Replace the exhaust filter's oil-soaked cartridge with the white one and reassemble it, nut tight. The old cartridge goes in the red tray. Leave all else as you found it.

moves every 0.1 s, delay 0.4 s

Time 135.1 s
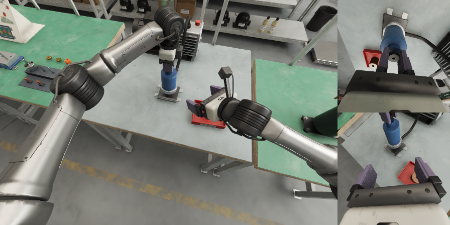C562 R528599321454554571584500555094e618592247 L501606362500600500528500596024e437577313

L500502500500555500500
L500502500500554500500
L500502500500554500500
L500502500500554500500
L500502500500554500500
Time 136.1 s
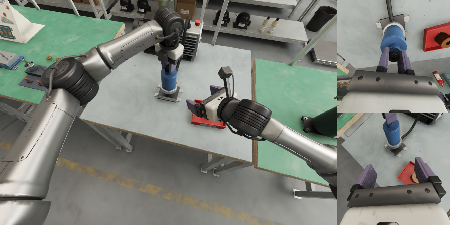C562 R528599321454554571584500555094e618592247 L501606362500600500573500432024e436571314

L500502500500554500500
L500502500500554500500
L500502500500554500500
L500502500500554500500
L500502500500555500500
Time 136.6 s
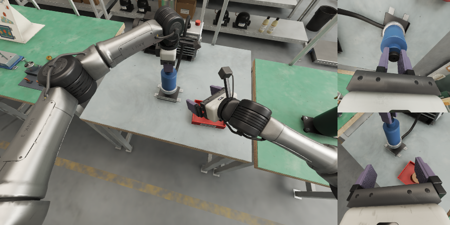C562 R528599321454554571584500555094e618592247 L501606362500600500479500402024e435569314

L500502500500554500500
L500502500500554500500
L500502500500555500500
L500502500500553500510
L500502500500542500500
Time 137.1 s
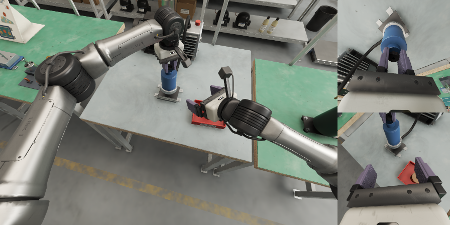C562 R528599321454554571584500555094e618592247 L501607361500600500405500469024e435568314

L500502500500526500500
L500501500500499500500
L500500500500473500500
L501500500500457500500
L501500500500449500500e502506500
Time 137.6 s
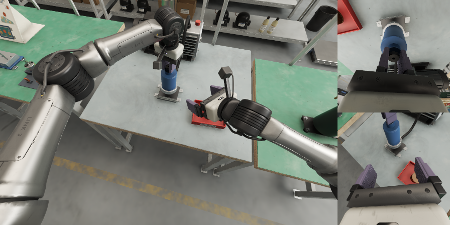C562 R528599321454554571584500555094e618592247 L501607361500600500420500559024e435567314

L500500500500447500500
L500500500500446500500
L500500500500446500500
L500500500500446500500
L500500500500447500500
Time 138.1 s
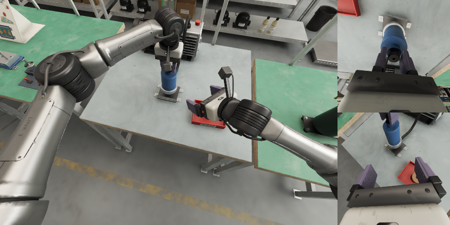C562 R528599321454554571584500555094e618592247 L501607362500600500401500514034e435568314

L500500500500446500500
L500500500500446500500
L500500500500446500500
L500500500500447500500
L500500500500446500500
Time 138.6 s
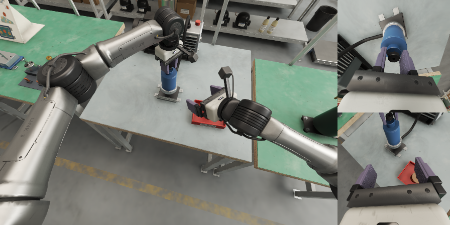C562 R528599321454554571584500555094e618592247 L501607362500600500436500423034e435570314

L500499500500446500500
L500499500500447500500
L500500500500447500500
L500500500500446500500
L500500500500446500500
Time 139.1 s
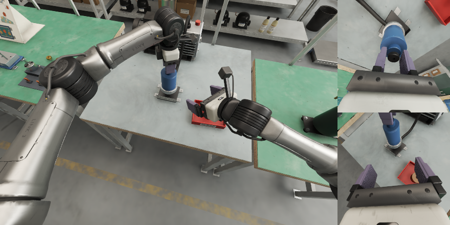C562 R528599321454554571584500555094e618592247 L501607362500600500533500406034e435571314

L500500500500446500500
L500500500500446500500e502508499
L500500500500447500500
L500500500500447500500
L500500500500446500500
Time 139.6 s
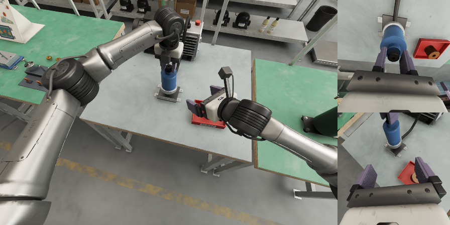C562 R528599321454554571584500555094e618592247 L501607362500600500598500479034e436572314

L500500500500446500500
L500500500499446500500
L500500500499446500500
L500500500500448500466
L500500500500459500500
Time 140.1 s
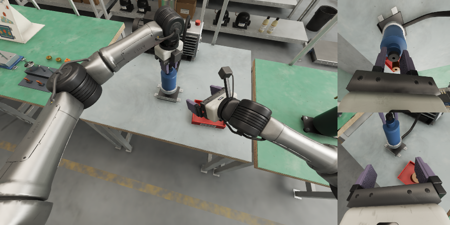C562 R528599321454554571584500555094e618592247 L501607362500600501569500573034e437575313

L500500500500472500500
L500500500500485500500
hold
hold
hold
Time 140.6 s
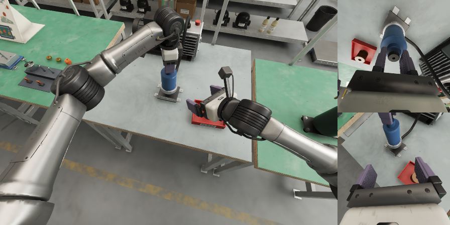C562 R528599321454554571584500555094e618592247 L501607362500600500481500598034e438578313

hold
hold
L500500500500516500500
L500500500500533500500
L500500500500544500500
L500500500500550500500
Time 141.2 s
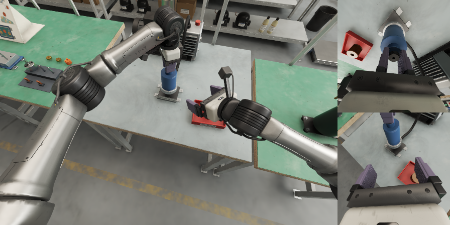C562 R528599321454554571584500555094e618592247 L501606362500600500468500595025e438578313

L500500500500553500500
L500500500500554500500
L500500500500554500500
L500500500500554500500
L500500500500554500500
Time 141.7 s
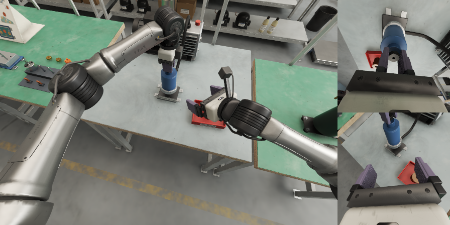C562 R528599321454554571584500555094e618592247 L501606362500600500539500592025e437576313

L500500500500554500500
L500500500500554500500
L500500500500554500500
L500500500500554500500
L500500500500553500500
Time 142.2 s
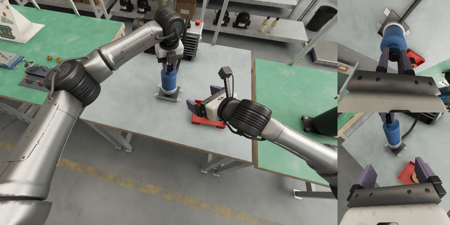C562 R528599321454554571584500555094e618592247 L501607361500600500599500514025e436573314

L500500500500554500500
L500500500500554500500
L500500500500554500500
L500500500500553500500
L500500500500553500500
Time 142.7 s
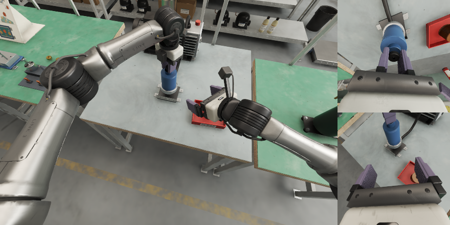C562 R528599321454554571584500555094e618592247 L501607362500600500564500423025e436571314

L500500500500554500500
L500500500500554500500
L500500500500554500500
L500500500500554500500
L500500500500554500500
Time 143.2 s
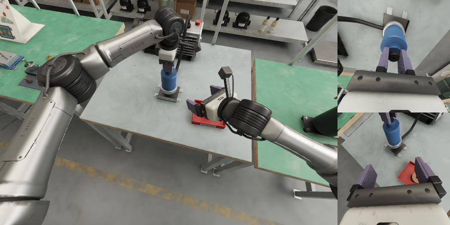C562 R528599321454554571584500555094e618592247 L501607362500600500467500406025e435569314

L500500500500554500500
L500500500500554500500
L500500500500554500500
L500500500500552500510
L500500500500541500500
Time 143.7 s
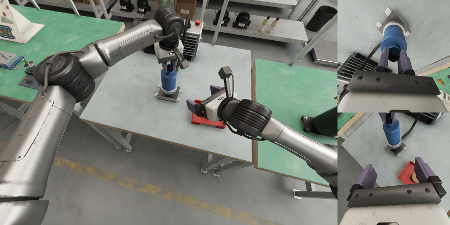C562 R528599321454554571584500555094e618592247 L501607362500600500402500479025e435568314

L500500500500525500500
L500500500500499500500
L500500500500474500500
L500500500500457500500
L500500500500449500500e501505500
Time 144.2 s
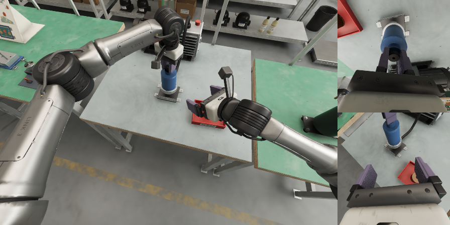C562 R528599321454554571584500555094e618592247 L501607362500600500422500563025e435567314

L500500500500447500500
L500501500500446500500
L500500500500446500500
L500500500500446500500
L500500500500447500500
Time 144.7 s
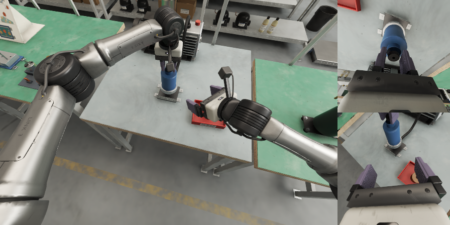C562 R528599321454554571584500555094e618592247 L501607362500600500400500504035e435568314

L500500500500446500500
L500500500500446500500
L500500500500446500500
L500500500500446500500
L500500499500447500500
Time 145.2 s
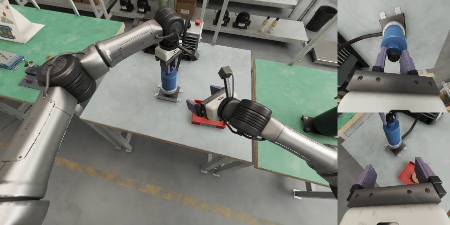C562 R528599321454554571584500555094e618592247 L501607362500600500445500417035e435569314

L500500499500447500500
L500500500500446500500
L500500501500446500500e502508499
L500500501500446500500
L500501500500446500500
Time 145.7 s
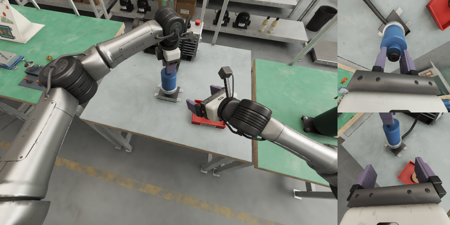C562 R528599321454554571584500555094e618592247 L501607361500600500542500409035e435570314

L500500500500446500500
L500499500500447500500
L500500500500447500500
L500500499500446500500
L500500499500446500500
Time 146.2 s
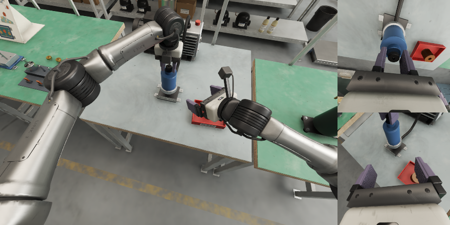C562 R528599321454554571584500555094e618592247 L501607362500600500599500490035e436573314

L500500500500446501500
L500500501500447500500
L500500500500446500500
L500501500500448500465
L501500500500459500500
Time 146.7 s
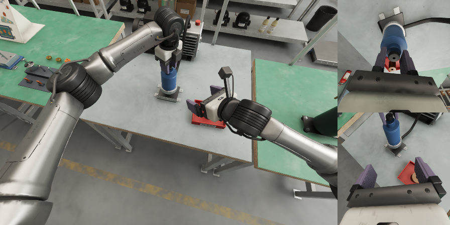C562 R528599321454554571584500555094e618592247 L501607362500600500552500585035e437576313

L500500500500472500500
L500500500500485500500
hold
hold
hold
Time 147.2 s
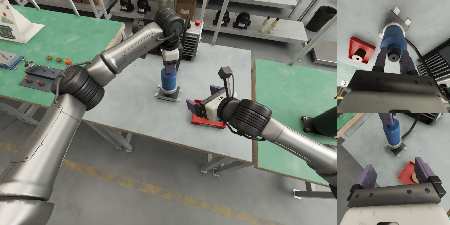C562 R528599321454554571584500555094e618592247 L501607362500600500476500597035e438578313

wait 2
L500500500500516500500
L500500500500533500500
L500500500500544500500
L500500500500551500500
L500500500500553500500
